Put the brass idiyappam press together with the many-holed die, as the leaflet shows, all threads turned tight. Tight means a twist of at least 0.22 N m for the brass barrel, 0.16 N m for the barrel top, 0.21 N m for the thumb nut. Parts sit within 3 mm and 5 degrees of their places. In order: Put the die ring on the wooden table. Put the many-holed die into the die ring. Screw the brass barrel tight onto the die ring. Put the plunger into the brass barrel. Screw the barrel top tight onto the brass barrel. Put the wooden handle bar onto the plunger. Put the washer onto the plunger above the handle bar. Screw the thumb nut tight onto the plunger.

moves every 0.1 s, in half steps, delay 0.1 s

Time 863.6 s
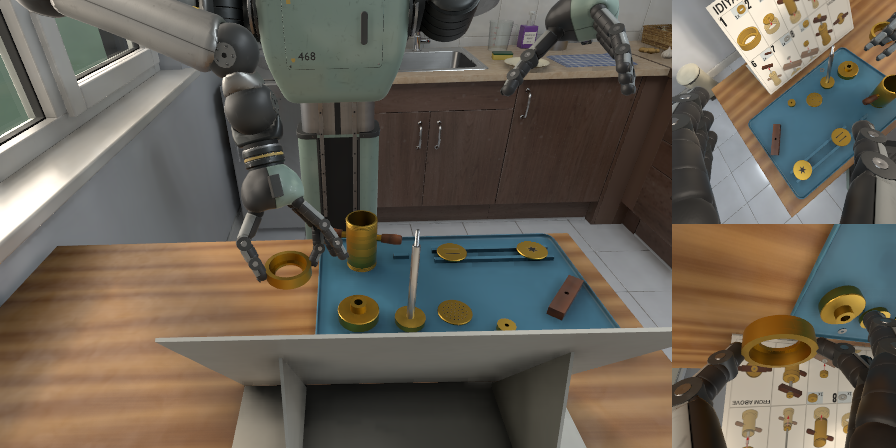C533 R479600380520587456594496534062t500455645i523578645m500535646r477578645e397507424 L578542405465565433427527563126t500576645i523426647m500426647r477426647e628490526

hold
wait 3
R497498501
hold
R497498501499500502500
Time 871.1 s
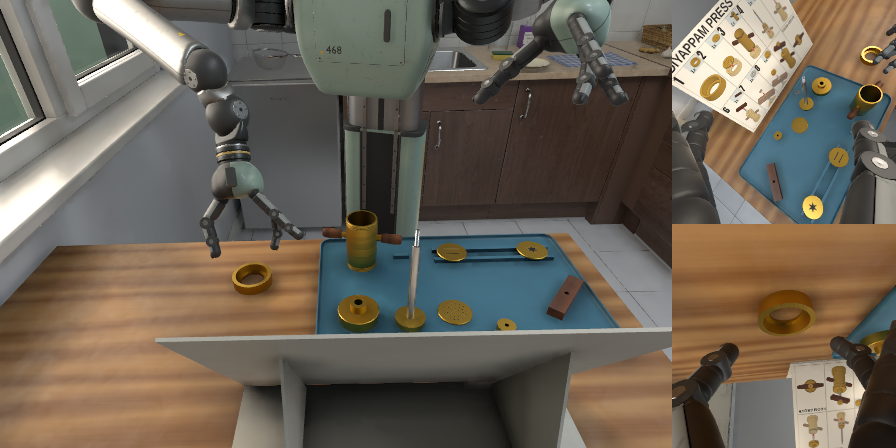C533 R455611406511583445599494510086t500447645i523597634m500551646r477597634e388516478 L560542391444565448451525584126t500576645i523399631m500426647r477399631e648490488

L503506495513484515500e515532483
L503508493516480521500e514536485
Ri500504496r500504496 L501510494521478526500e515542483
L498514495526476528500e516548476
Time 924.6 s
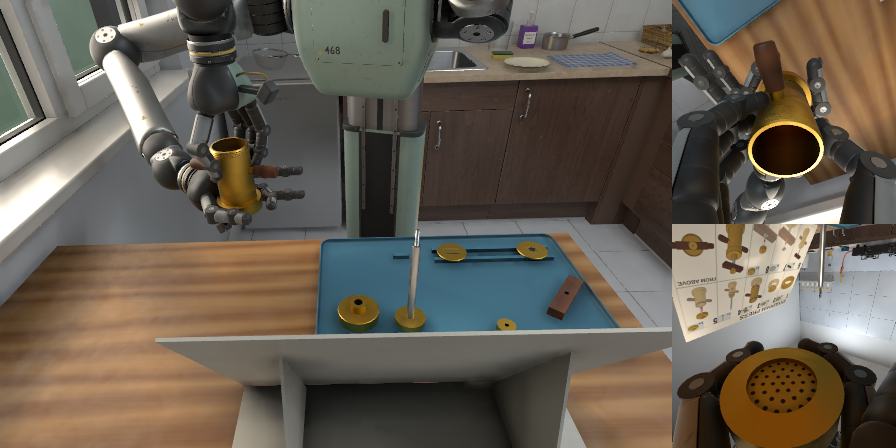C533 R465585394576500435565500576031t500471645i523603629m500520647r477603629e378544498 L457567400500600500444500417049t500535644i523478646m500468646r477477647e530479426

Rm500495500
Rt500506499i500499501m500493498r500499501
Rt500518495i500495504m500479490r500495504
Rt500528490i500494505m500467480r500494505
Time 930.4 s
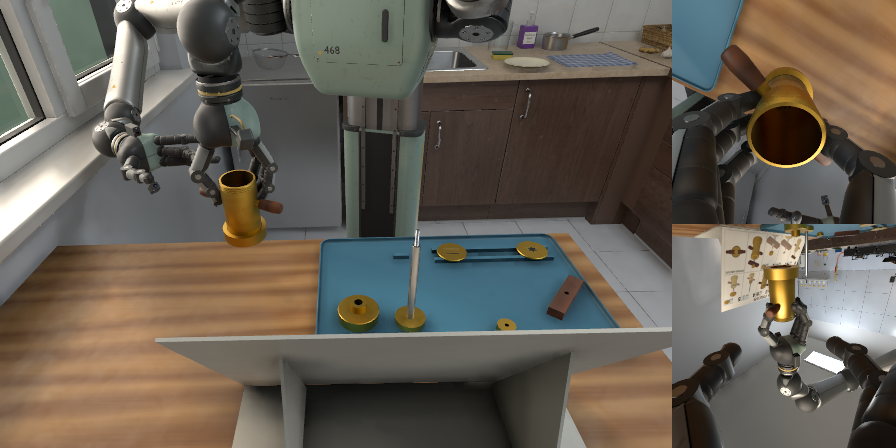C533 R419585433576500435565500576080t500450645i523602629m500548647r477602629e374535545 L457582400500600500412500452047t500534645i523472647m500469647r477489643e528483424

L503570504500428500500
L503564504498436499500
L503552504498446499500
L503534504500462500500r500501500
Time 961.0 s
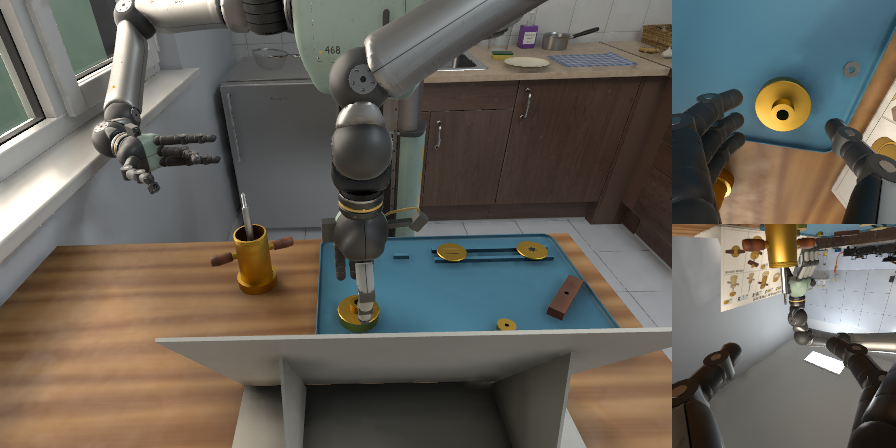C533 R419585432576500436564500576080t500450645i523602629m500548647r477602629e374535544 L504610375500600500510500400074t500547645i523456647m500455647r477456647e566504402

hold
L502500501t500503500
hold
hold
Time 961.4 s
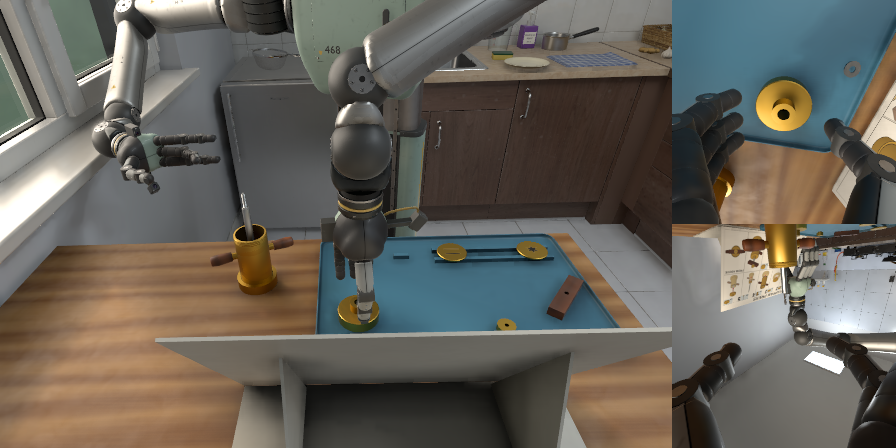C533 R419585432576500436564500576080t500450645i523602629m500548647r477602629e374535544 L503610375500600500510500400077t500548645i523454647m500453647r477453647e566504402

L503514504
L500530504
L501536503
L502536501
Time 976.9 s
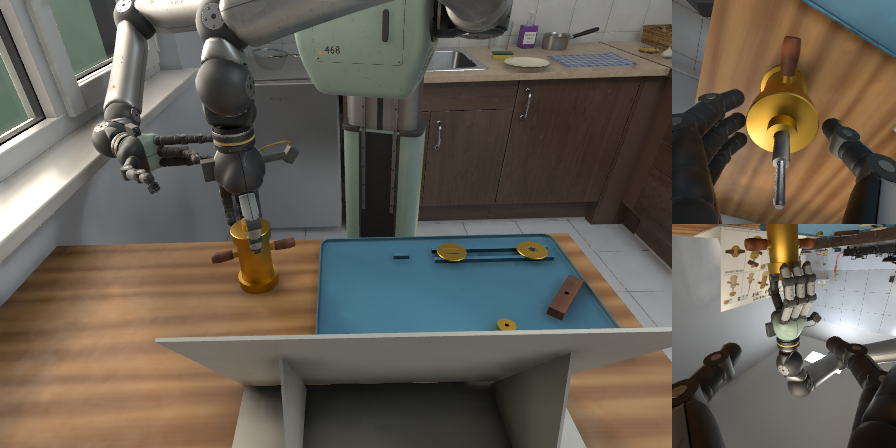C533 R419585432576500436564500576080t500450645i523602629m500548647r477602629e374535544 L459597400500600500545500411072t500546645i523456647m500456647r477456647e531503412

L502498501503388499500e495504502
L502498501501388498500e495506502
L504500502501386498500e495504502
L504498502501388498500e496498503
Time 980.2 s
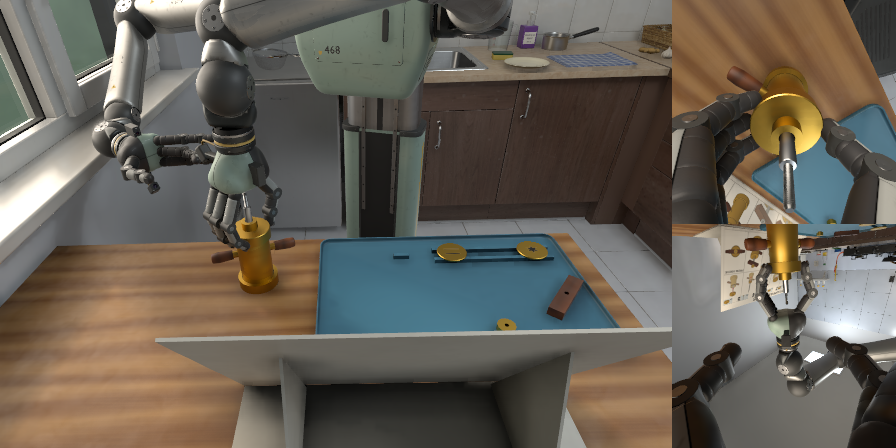C533 R419585432576500436564500576080t500450645i523602629m500548647r477602629e374535544 L459597400500600500573500568060t500541645i523471647m500464647r477472646e531504412

L502502505499612502500e485472517
L502502505499614502500
L504502506499614502500
L504502506499612502500
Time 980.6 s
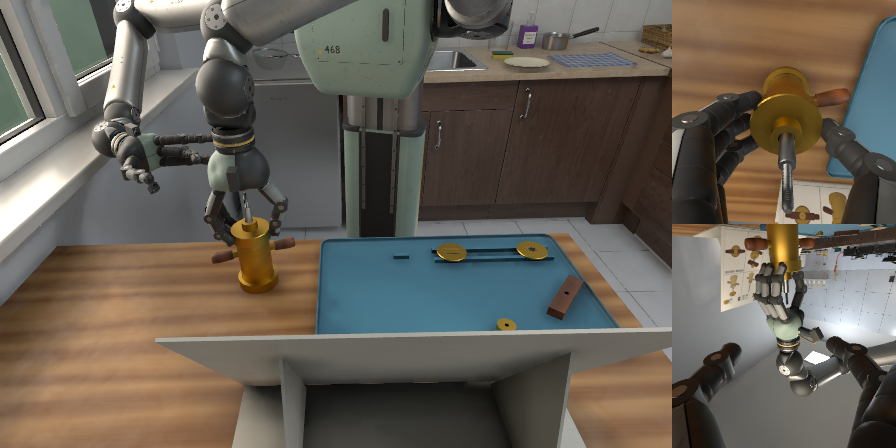C533 R419585432576500436564500576080t500450645i523602629m500548647r477602629e374535544 L459597400500600500600500491060t500541645i523471647m500464647r477472646e529498415

L504502506499612502500e486472524
L505502507499610502500e489480519
L505502507499612502500e494492508
L506502505499612502500e497500501
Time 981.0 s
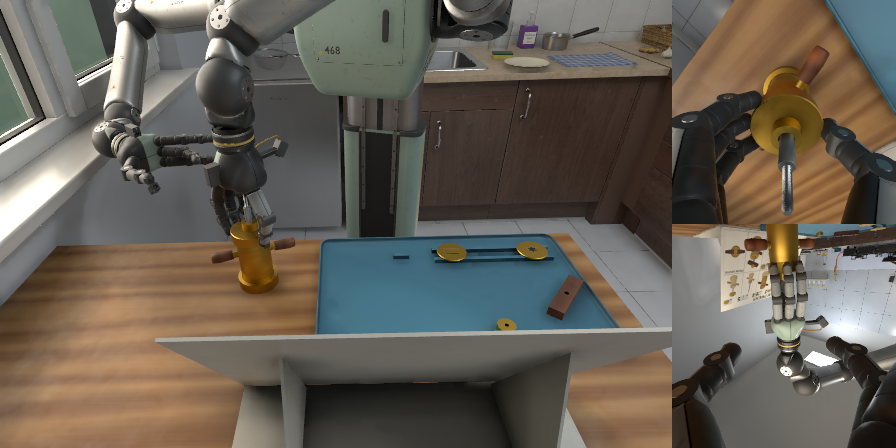C533 R419585432577500436564500577080t500450645i523602629m500548647r477602629e374535544 L459597400500600500560500420060t500542644i523472647m500464647r477472647e527492419

L506502505501612503500e497502501
L506502505501612503500e496500503
L506502505499612502500e496498505
L507502503499614502500e495500502
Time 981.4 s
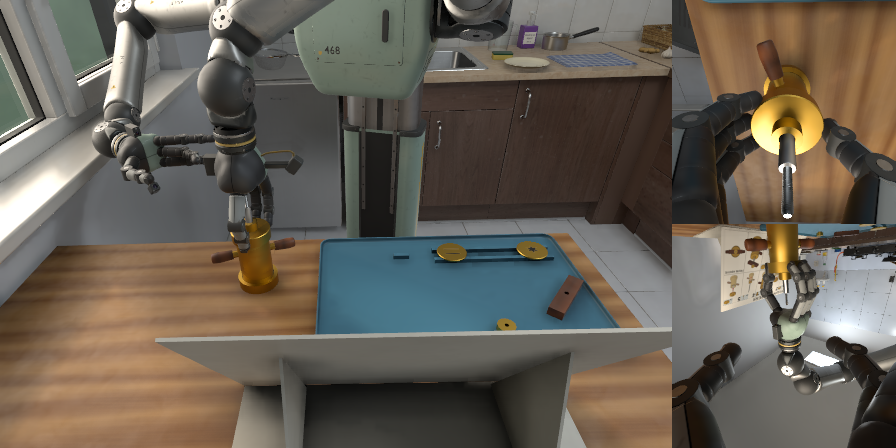C533 R419585432576500436564500576080t500450645i523602629m500548647r477602629e374535544 L459597401500600500480500402060t500542644i523472646m500464647r477472647e528491419

L505502503499614502500e498504499
L505502503499610502500e498504499
L505500503499612502500e496500503
L505502503499614502500e496500503
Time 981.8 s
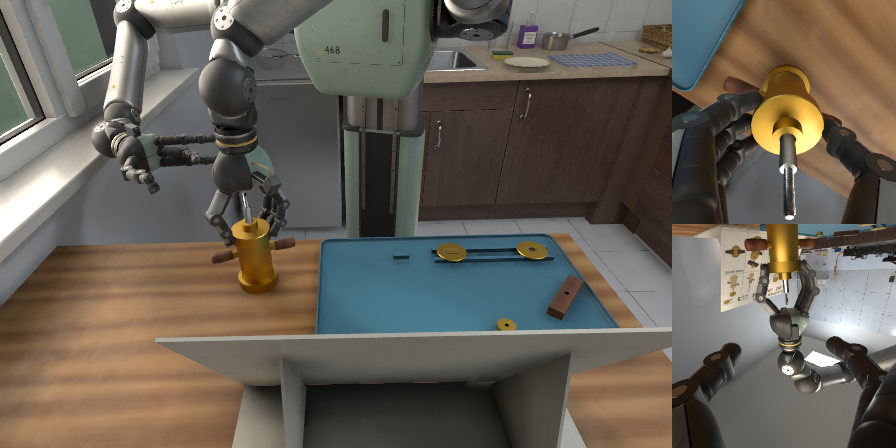C533 R419585432576500436564500576080t500450645i523602629m500548647r477602629e374535544 L460598401500600500414500450060t500542644i523472646m500465647r477473647e528490420

L505502503501614503500e498504499
L503500504501612503500e499508497
L504502502498614504500e499506497
L504502502500612504500e497502501
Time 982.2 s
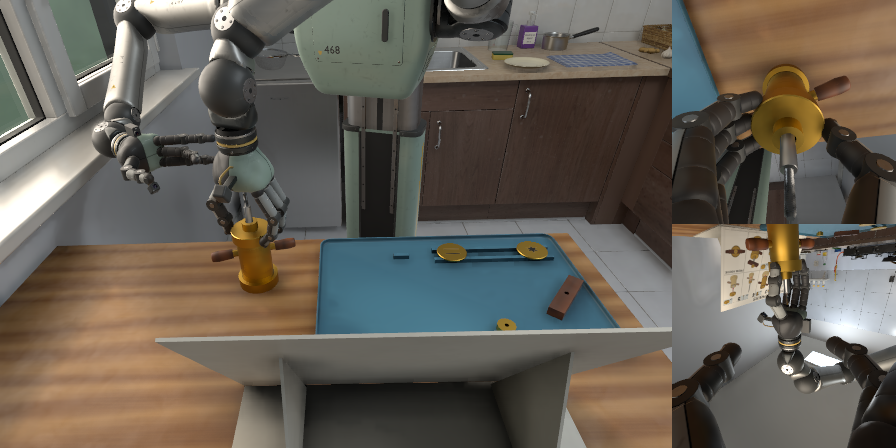C533 R419585432576500436564500576080t500450645i523602629m500548647r477602629e374535544 L460598400501600500405500532060t500542644i523472646m500465646r477473647e527490420

L504502502501612503500e496506498
L502502501501610503500e497508496
L502502501501604503500
L504500502501564503500
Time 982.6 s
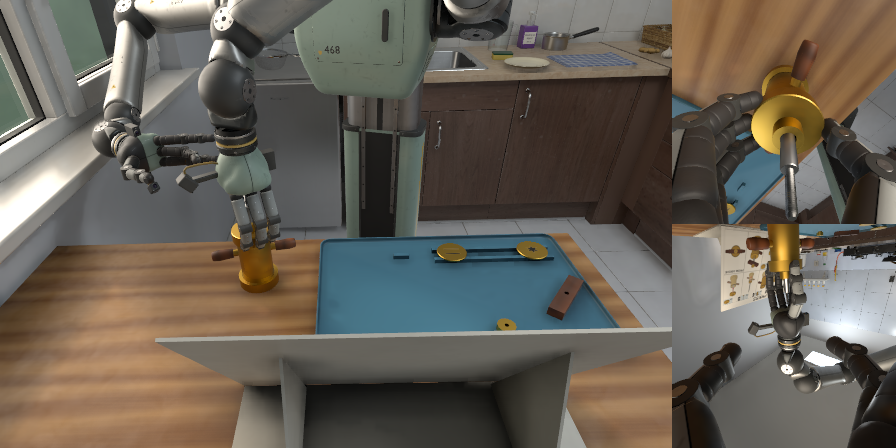C533 R419585432576500436564500576080t500450645i523602629m500548647r477602629e374535544 L460598400500600500461500592060t500542644i523472646m500465646r477473646e527490420

L504500502501524503500
L505502503502504501500
hold
Lt500485498i500507499m500507499r500507498
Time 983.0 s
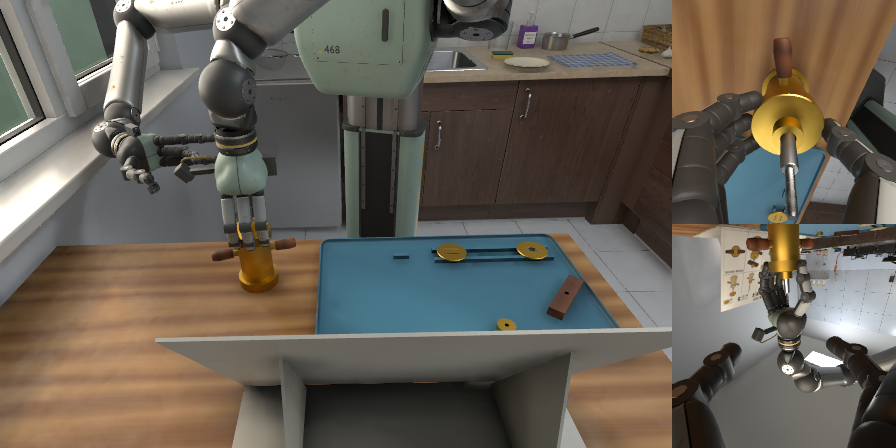C533 R419585432576500436564500576080t500450645i523602629m500548647r477602629e374535544 L459598400500600499490501599060t500542644i523472646m500465646r477473646e526488422

Lt500495500i500502500m500502500r500502500
Lt500501500i500499500m500499500r500499500
hold
Lt500501500i500499500m500499500r500499500
L504500502t500501500m500499500
Lt500503500i500498500m500497500r500497500
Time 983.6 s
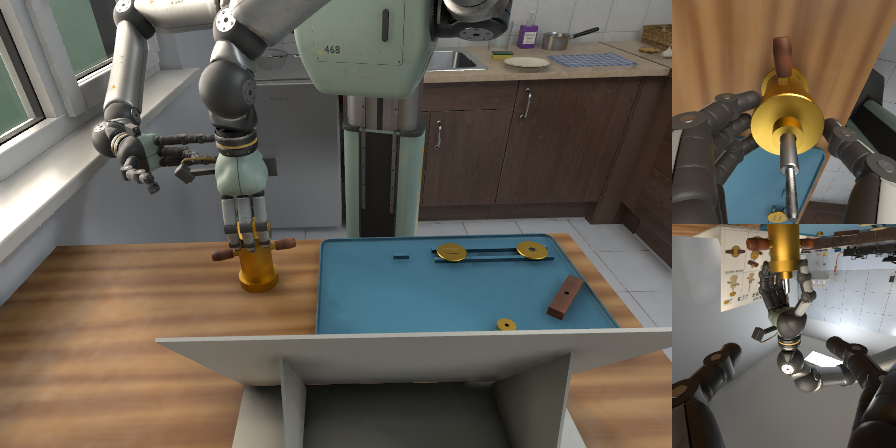C533 R419585432576500436564500576080t500450645i523602629m500548647r477602629e374535544 L460598400500600500489500599064t500544645i523470647m500463646r477471647e526488421

Lt500507500i500491500m500494500r500491500
Lt500507500i500485500m500494500r500488500
Lt500504500i500485500r500488500
Lt500500501i500492500
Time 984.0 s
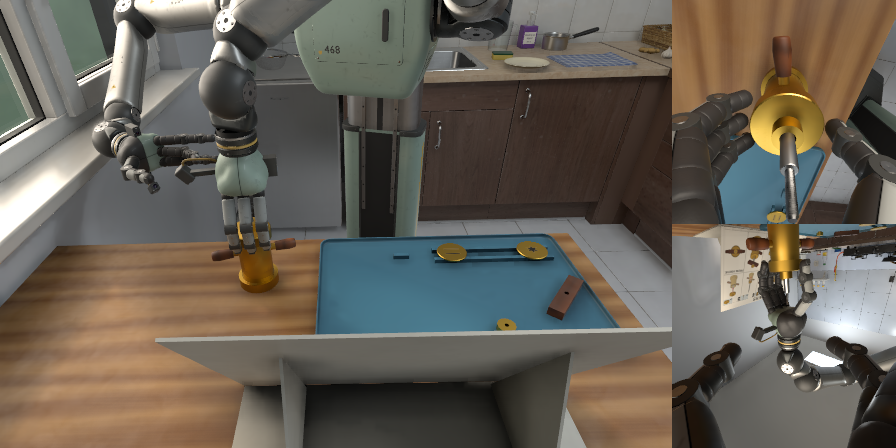C533 R419585432576500436564500576080t500450645i523602629m500548647r477602629e374535544 L460598400500600500489500599074t500550645i523460647m500458647r477462647e526489421

Lt500498500i500498500
L504498502500492500500t500497500r500498500
L501496503500454500500t500497500
L500494504500412500500t500497500
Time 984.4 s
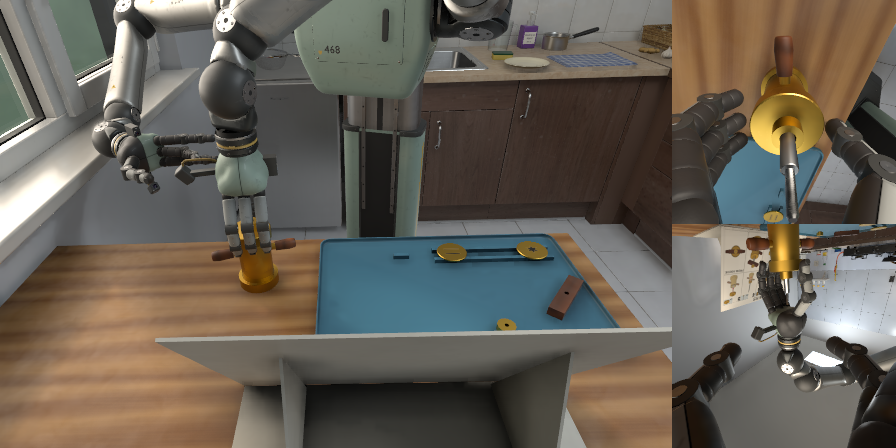C533 R419585432576500436564500576080t500450645i523602629m500548647r477602629e374535544 L460598400500600500482500598074t500548645i523455647m500457646r477457647e526489421

L501496503501392498500
L502498501501388498500
L502498501501388498500
L504498502501388498500
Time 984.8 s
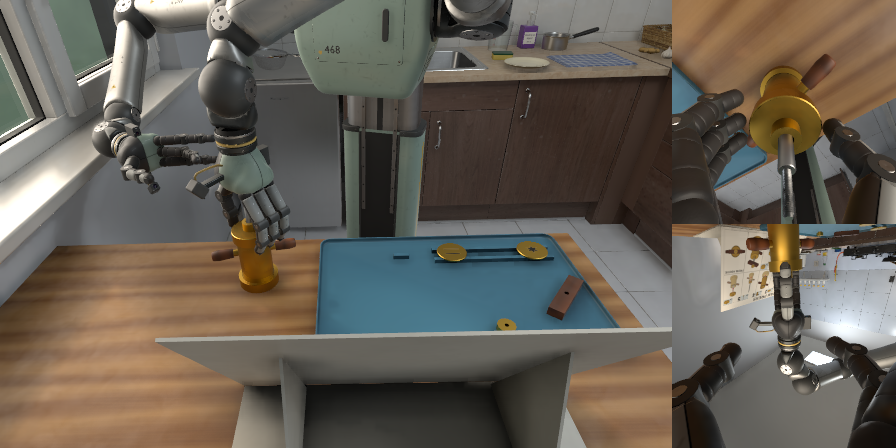C533 R419585432576500436564500576080t500450645i523602629m500548647r477602629e374535544 L459597400500600500416499555072t500546645i523456647m500457646r477457647e529494417

L504498502501390498500
L502498501501390498500
L502500501501388498500
L502500501501390498500e496526494
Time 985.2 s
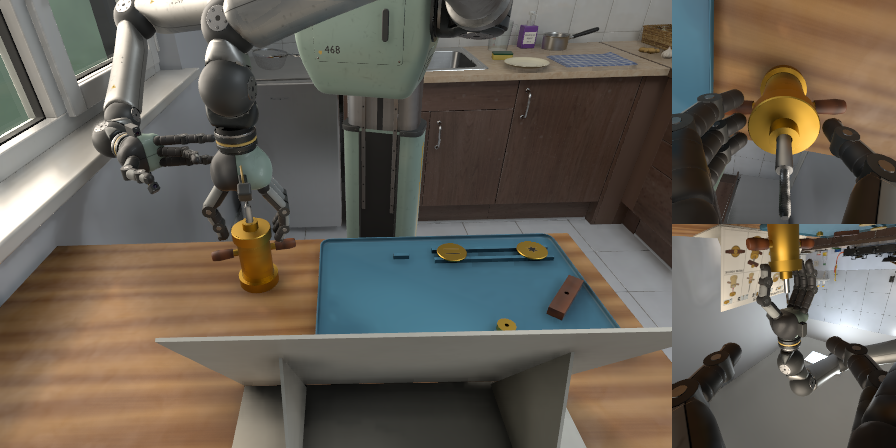C533 R419585432576500436564500576080t500450645i523602629m500548647r477602629e374535544 L459597400499600500404500474072t500546645i523456647m500457646r477457647e531501413

L502498501501388498500e494512499
L503498504501396498500e491498505
L503498504501436498500
hold
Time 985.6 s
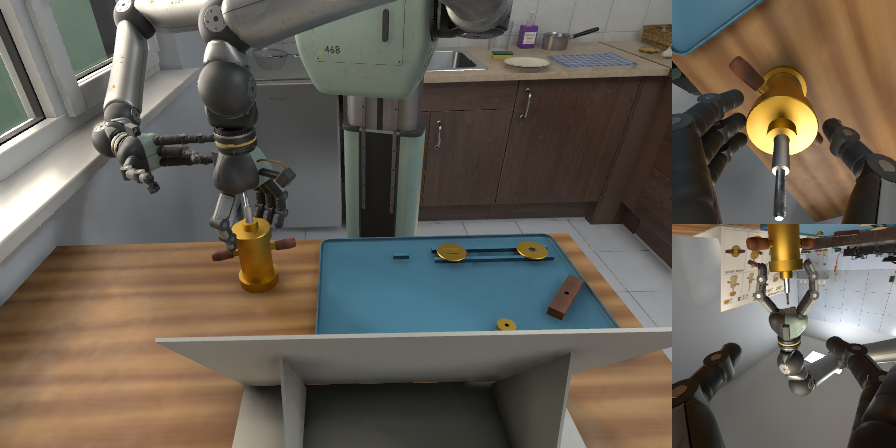C533 R419585432576500436564500576080t500450645i523602629m500548647r477602629e374535544 L460598400500600500450500414072t500546645i523456647m500457646r477457647e531504412

hold
hold
L504498502499500502500t500497500i500503500m500504500r500503500
Lt500495500i500505500m500505500r500505500
L503498504m500505500
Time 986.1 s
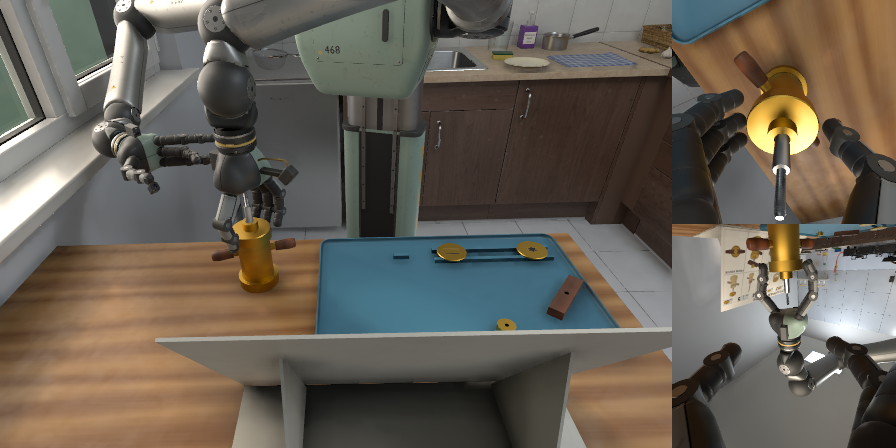C533 R419585432576500436564500576080t500450645i523602629m500548647r477602629e374535544 L459597401500600500453500412071t500546645i523456647m500457646r477457647e531504412

Lt500495500i500505500m500505500r500505500
Lt500495500i500505500m500500501r500505500
Lt500495500i500505500m500499500r500505500
Lt500501500i500505500r500505500
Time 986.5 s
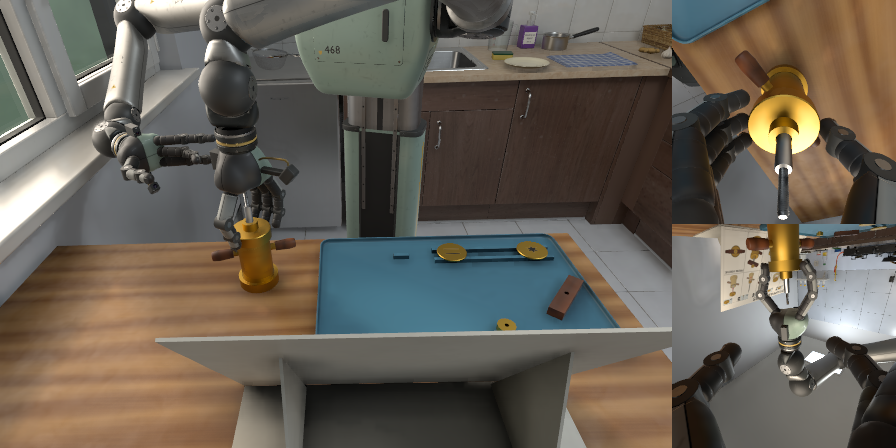C533 R419585432576500436564500576080t500450645i523602629m500548647r477602629e374535544 L459597401499600500453500412063t500541645i523461647m500461647r477462647e531504412

Lt500501500i500505500r500505500
Li500505500r500505500
Li500505500r500505500
Li500505500r500501500
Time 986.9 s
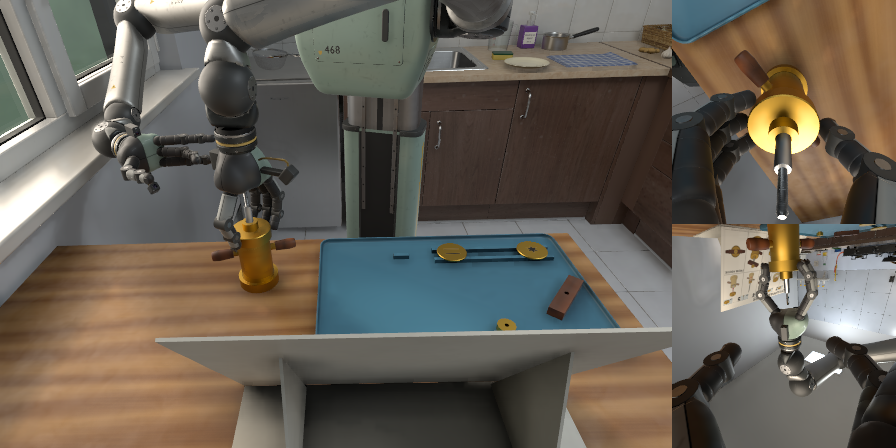C533 R419585432576500436564500576080t500450645i523602629m500548647r477602629e374535544 L459597401499600500453500412064t500541645i523467647m500459647r477467647e531504412

Lt500494499i500503499m500503499r500503499
Lt500481497i500508498m500509499r500508498
Lt500470492i500514496m500515498r500515496
Lt500469491i500516496m500516498r500516496
L504502502t500469491i500518496m500518498r500518496
L504502502500526500500
L504502502500574500500
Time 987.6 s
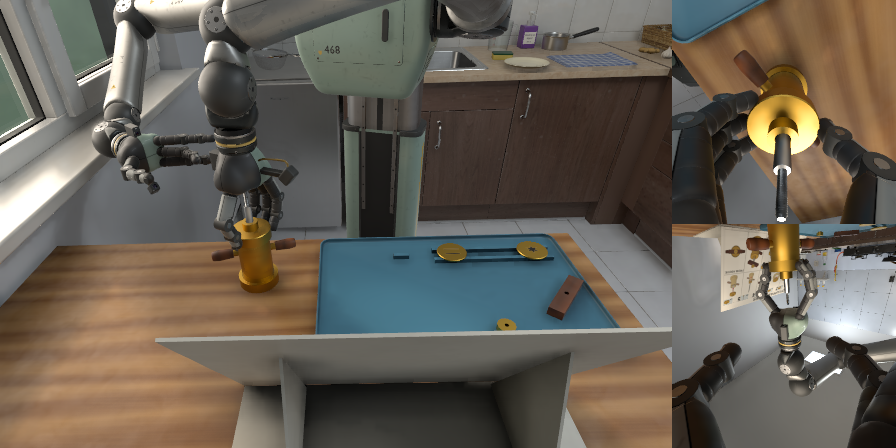C533 R419585432576500436564500576080t500450645i523602629m500548647r477602629e374535544 L459598401499600500451500413059t500538644i523469646m500461646r477470646e531504412

L504504502499608502500e487472518
L505508503498616504500
L505512503499616502500
L505516503499620502500
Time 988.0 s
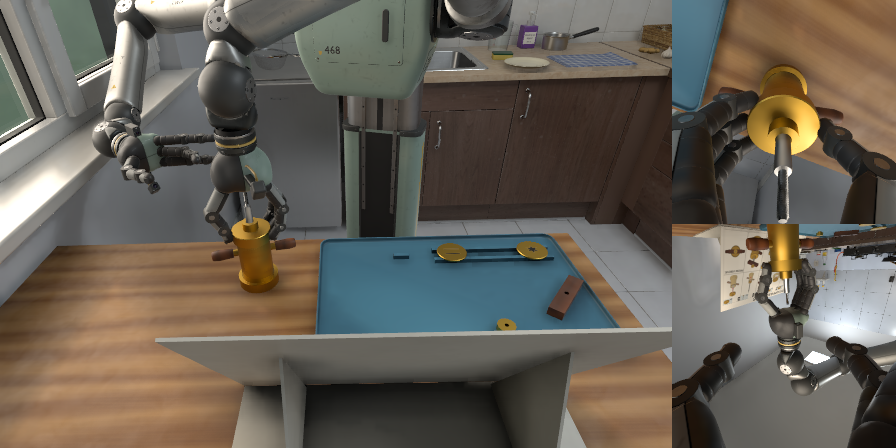C533 R419585432576500436564500576080t500450645i523602629m500548647r477602629e374535544 L459598401500600500404500472059t500538644i523469646m500462646r477470646e530498415

L505516504498620504500
L505516504498620504500
L505516504501620503500
L504516502501618503500
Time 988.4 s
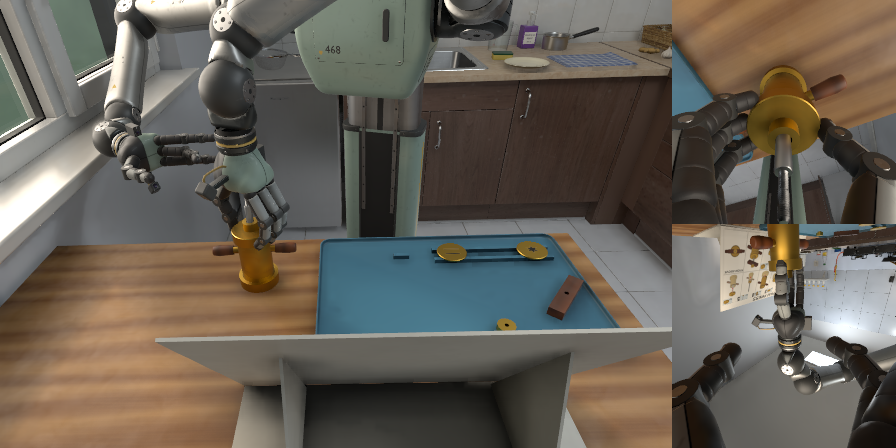C533 R419585433576500436564500576080t500450645i523602629m500548647r477602629e374535544 L459598401500600499418501557059t500538644i523469646m500462646r477470646e527492419

L504510502501594503500
L505502504502548501500
L505498504
L503498504
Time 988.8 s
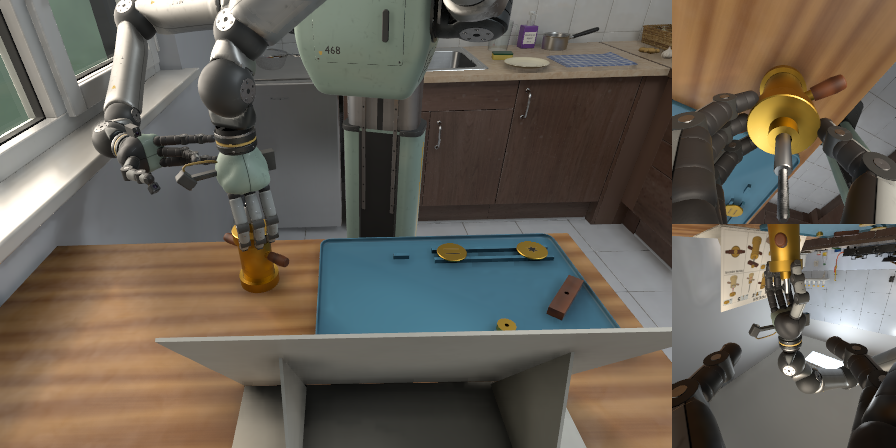C533 R419585432577500436564500577080t500450645i523602629m500548647r477602629e374535544 L459598401501600499459501591059t500538644i523469646m500462646r477470646e525487424

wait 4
Lt500476494i500513497m500513498r500513497
Lt500492499i500505499m500504500r500504499
Lt500501500i500499500m500499500r500499500
hold
Lt500501500
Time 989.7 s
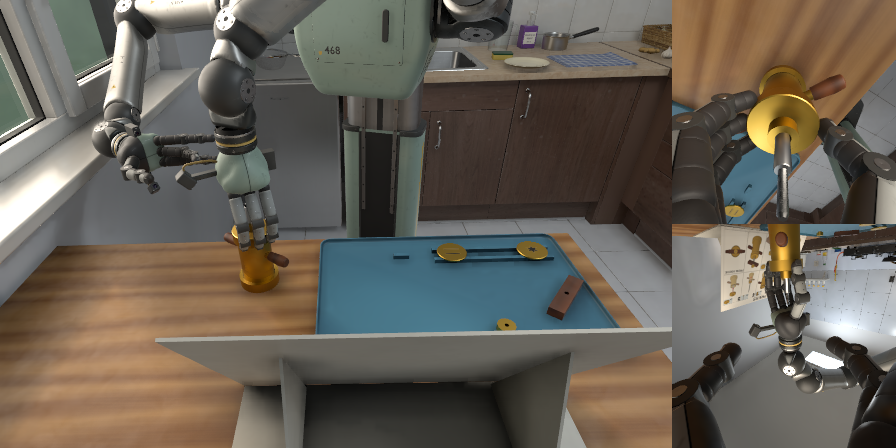C533 R419585432576500436564500576080t500450645i523602629m500548647r477602629e374535544 L459598401500600499459501591062t500540644i523467647m500460646r477468646e525487424

Lt500501500i500499500m500499500r500499500
Lt500503500i500498500m500498500r500498500
Lt500507500i500491500m500493500r500491500
Lt500509500i500485500m500489500r500483500
Lm500492500r500483499
Lt500504500i500493500m500497500r500491500
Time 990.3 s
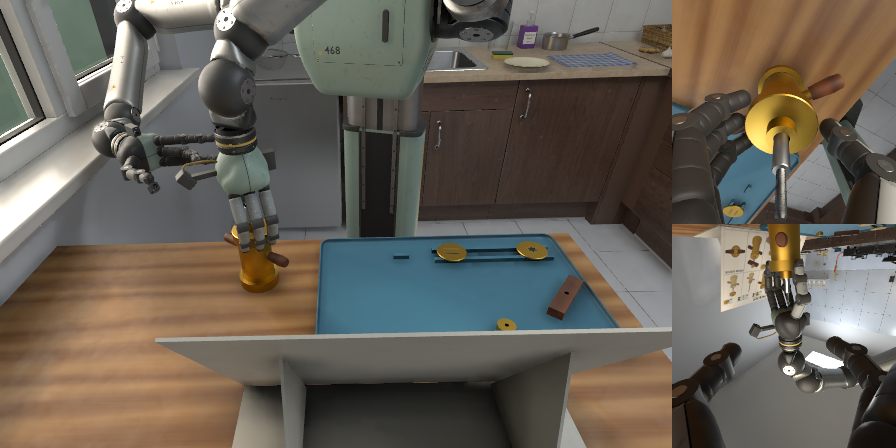C533 R419585432576500436564500576080t500450645i523602629m500548647r477602629e374535544 L459598401500600500459500591073t500545645i523459647m500454646r477461647e525487423

Li500499500m500501500r500498500
L504496500m500503500r500502500
L503482499r500502500e505502494
L502468501e511502492
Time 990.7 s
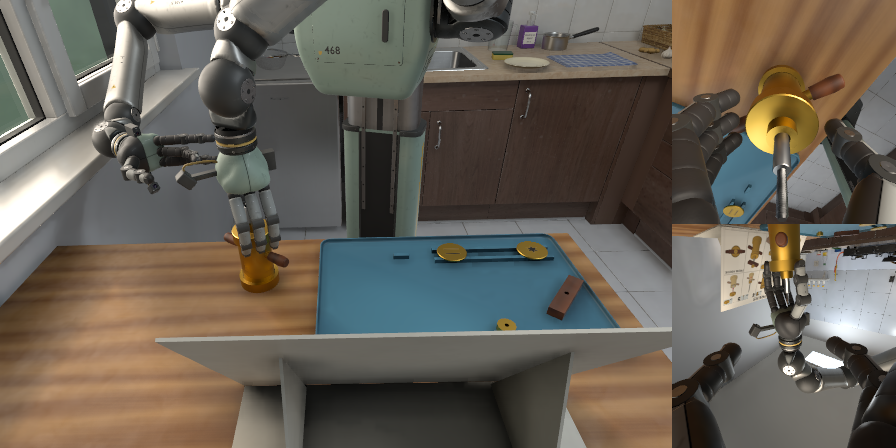C533 R419585432576500436564500576080t500450645i523602629m500548647r477602629e374535544 L459598401500600500459500591080t500548645i523452647m500451646r477452646e525487423

L502466501e512500493
L502468501e506500496
L502480501e502502496
L504494502
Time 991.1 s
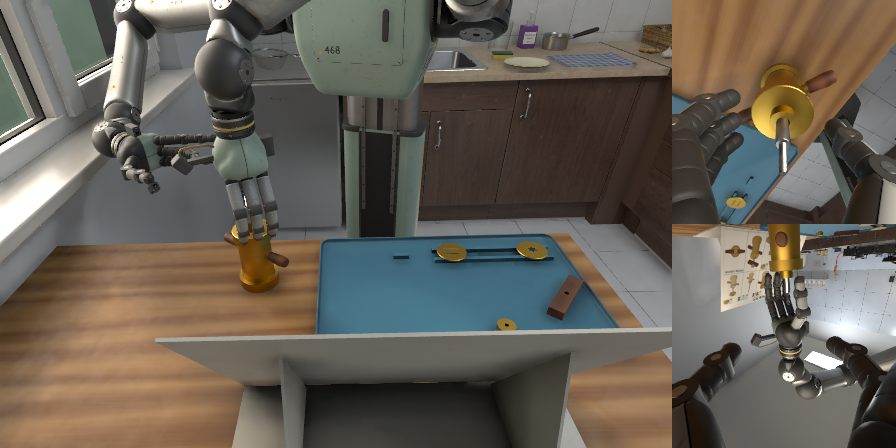C533 R419585432576500436564500576080t500450645i523602629m500548647r477602629e374535544 L459591401500600500459500591078t500548645i523453647m500452646r477453646e528486422

hold
hold
hold
Lt500504502i500492500m500497501r500493501
Lt500513503i500478499m500488502r500476499
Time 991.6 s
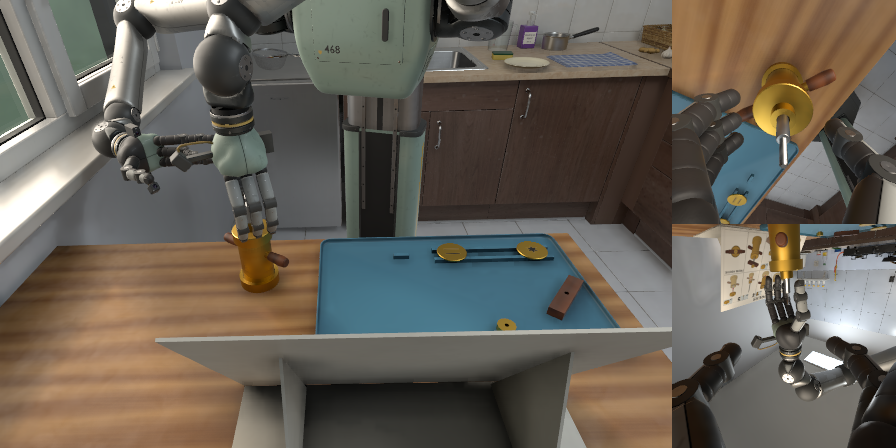C533 R419585432576500436564500576080t500450645i523602629m500548647r477602629e374535544 L459590401500600500459500591078t500548645i523453647m500452646r477453646e529486421

Lt500521502i500455489m500479501r500463494
Lt500524499i500458487m500478499r500455485
Lt500517498m500485498r500471488
Lt500511498i500486491r500483490
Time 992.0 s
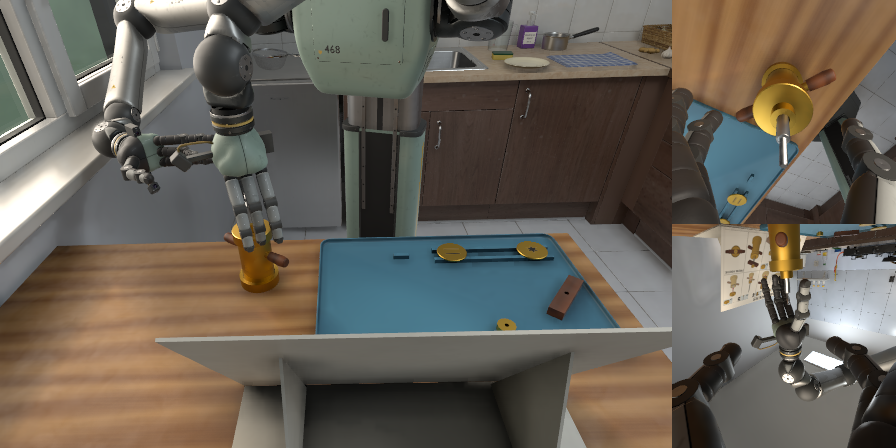C533 R419585432576500436564500576080t500450645i523602629m500548647r477602629e374535544 L459590401500600500459500591121t500569647i523410638m500431648r477411639e529486421

Lt500504499i500491493r500491492
Lr500493494
L504496502499498502500t500498499m500502500
L518486500499490502500t500495499m500506500
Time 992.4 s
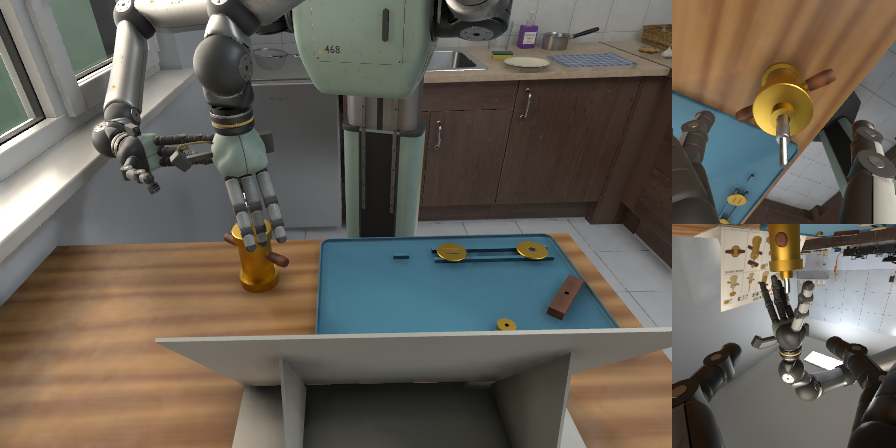C533 R419585432576500436564500576080t500450645i523602629m500548647r477602629e374535544 L459590401500600500459500591126t500575645i523399630m500427646r477399630e529486421

L537474498498480504500t500492499i500499499m500509500
L566476496494462508500t500490500m500510500
L591486495490448515500t500489500m500511500
L605494495490438522500t500491500m500511500
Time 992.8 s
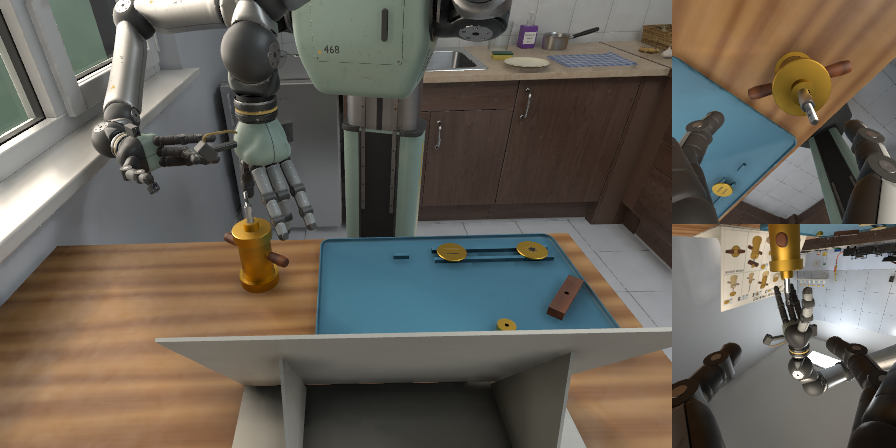C533 R419585432577500436564500577080t500450645i523602629m500548647r477602629e374535544 L469586400496600496440501580111t500566645i523398629m500437647r477397629e539483418

L612500494487428527500t500493500m500511500
L609506495486424529500t500494500m500511500e632506484
L608508496489420532500t500494500m500512500e624512495
L606510496493416534500t500493499m500512500e620520500
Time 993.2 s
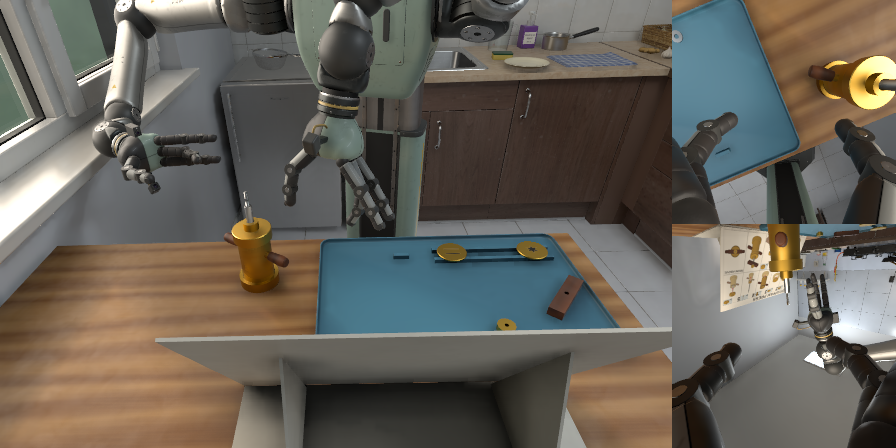C533 R420585432577500436564500577080t500450645i523602629m500548647r477602629e374535544 L493587397481596478408490538090t500558646i523397629m500450647r477397629e570483412

L605512493495416533500t500492499m500512500e608534501
L606514491501414529500t500491499m500512500e602552500
L608516492506412529500t500491500m500512500e598558505
L607518489509410527500t500491500m500511500e595558510
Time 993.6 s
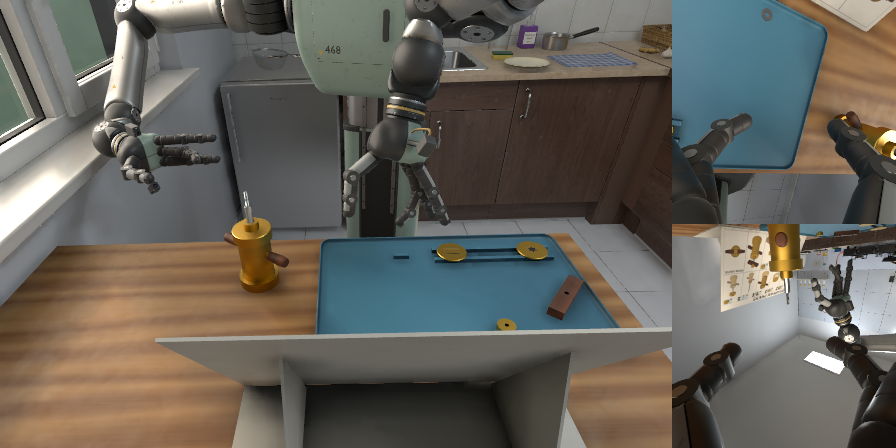C533 R419585432576500436564500576080t500450645i523602629m500548647r477602629e374535544 L516590395477589462409466477068t500550645i523397629m500464647r477397629e596490412

L605518488514410527500t500491500m500505500
L603516489517414524500t500491500m500504500
L601516489520416523500t500490500
L602518487524416525500t500489500
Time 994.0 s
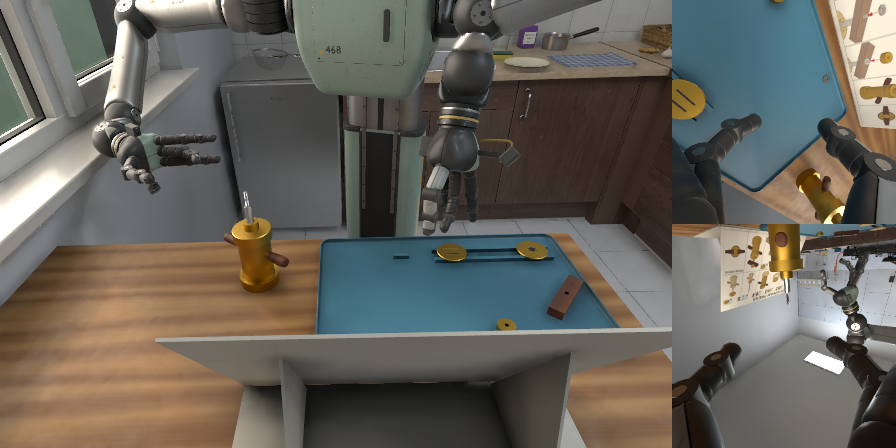C533 R419585432576500436564500576080t500450645i523602629m500548647r477602629e374535544 L540594393485590458452456424051t500540645i523397629m500471647r477397629e617502418

L605520484527416526500t500498500m500505499
L603522485527420526500t500489498i500504503m500518495r500504503
L601524484527424526500t500498500i500500501m500499500r500500501
L604526481525428527500t500495500m500496501
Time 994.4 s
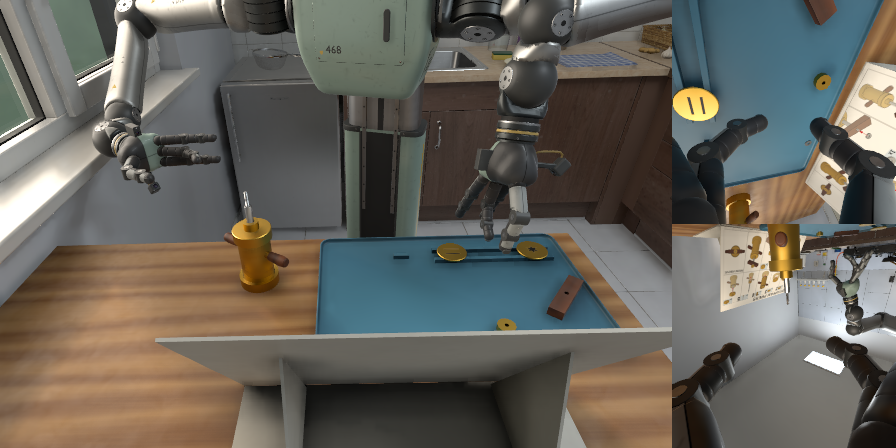C533 R419585432576500436564500576080t500450645i523602629m500548647r477602629e374535544 L563599390489594469516471406033t500532644i523399630m500481645r477399630e637515432

L602526482523434526500i500498498
L601532484519438525500
L590536483515446520500
L565538485509460513500t500499500
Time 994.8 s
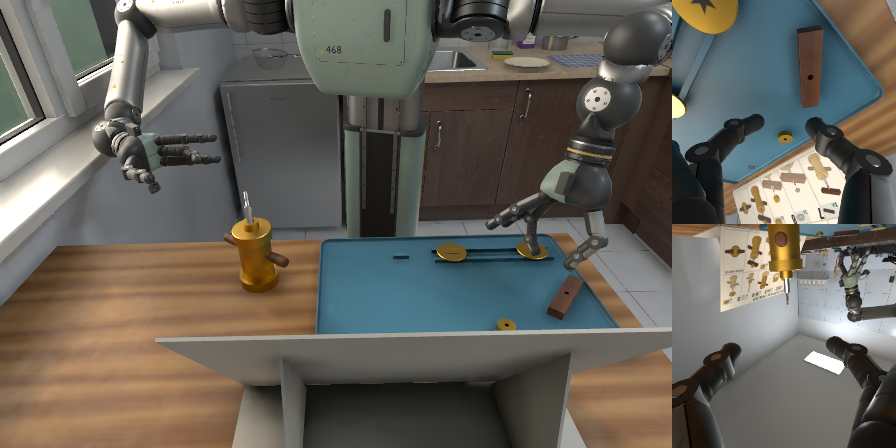C533 R420585432576500436564500576080t500450645i523602629m500548647r477602629e374535544 L585606386482596477563494423038t500529645i523398629m500474647r477398629e650530451

L536534490505474509500e507502517
L513520495
hold
hold
